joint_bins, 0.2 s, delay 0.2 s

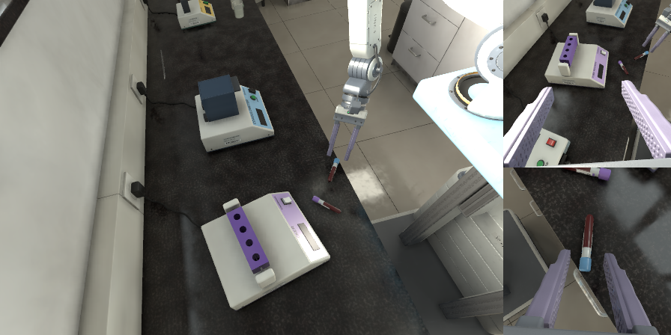R joints 65 62 134 87 31 -29, 476 -309 845, 35 45 -82, 79 -61 0, 39. L joints 47 6 134 53 77 38, 559 207 1199, 35 -75 -55, -91 -42 0, 80. Torso joints 812. Camera 756 95 1485, -3 -56 -83, -97 22 -12

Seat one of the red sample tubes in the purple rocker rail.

128 135 124 135 128 121 124 128 128 128 128 128 128 255 128
